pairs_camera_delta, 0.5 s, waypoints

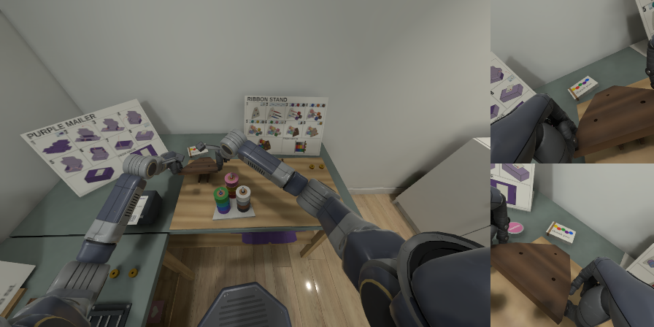R -118 15 728, -19 76 63, -24 -65 72, 1, tips 15 35 122, 16 59 123, 6 43 71, -10 40 64, -21 39 57. L -283 25 719, 17 54 83, 21 80 -56, 0, tips 21 -44 80, 17 -49 125, 6 -44 75, -10 -40 66, -23 -38 59. Base. Camera 640, 0 -68 -73

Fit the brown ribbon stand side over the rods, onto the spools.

R: position x=+1 y=-48 z=-65 rotation rx=+0.1 ry=-1.0 rz=-0.5 grip=+5 thumb thumb_x=+0 thumb_y=-4 thumb_z=+1 index index_x=-1 index_y=+4 index_z=+1 middle middle_x=+0 middle_y=+0 middle_z=-5 ring ring_x=+0 ring_y=+0 ring_z=-4 little little_x=+0 little_y=+0 little_z=-3 | L: position x=+13 y=-50 z=-64 rotation rx=-0.4 ry=+1.0 rz=+0.7 thumb thumb_x=+0 thumb_y=+0 thumb_z=+0 index index_x=+1 index_y=+6 index_z=-2 middle middle_x=+0 middle_y=+0 middle_z=+0 ring ring_x=+0 ring_y=+0 ring_z=+0 little little_x=+0 little_y=+0 little_z=+0 | base forward=+0 left=+0 turn_left=+0.0
